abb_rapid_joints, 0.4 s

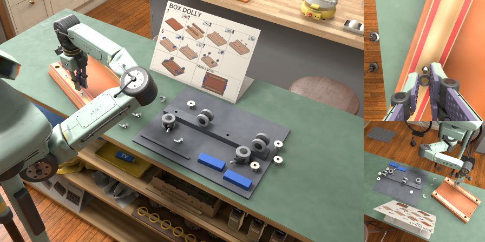R joints 28 112 -74 114 -64 95 -7, 563 236 980, 0 0 -100, 99 14 1, 12. Torso joints 618. Base. Camera -69 -778 1894, 56 45 -69, 65 -76 2
MoveAbsJ [27.7,112.0,-73.9,114.0,-63.6,94.5,-7.4], vmax, fine, tool0;
g_MoveTo 12.4;
Set_torso [617.8];
Set_base [0.0,0.0,0.0];

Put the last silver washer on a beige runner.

MoveAbsJ [27.6,110.6,-76.2,115.7,-65.9,92.5,-6.9], vmax, fine, tool0;
g_MoveTo 0.0;
Set_base [0.0,-0.1,0.0];
